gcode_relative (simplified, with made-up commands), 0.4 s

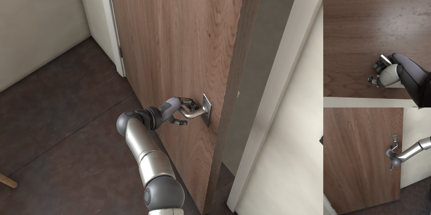R 656 -120 926, 0 -69 -72, 87 -35 34, 26, tips 13 20 104, 18 59 105, 3 59 105, -10 60 102. Camera 23 -170 2358, 41 8 -91, 14 -99 -2

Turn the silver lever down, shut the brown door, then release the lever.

G91 G1 X40.1 Y-53.2 Z-0.1 A0.0 B0.0 C5.7 S27.0
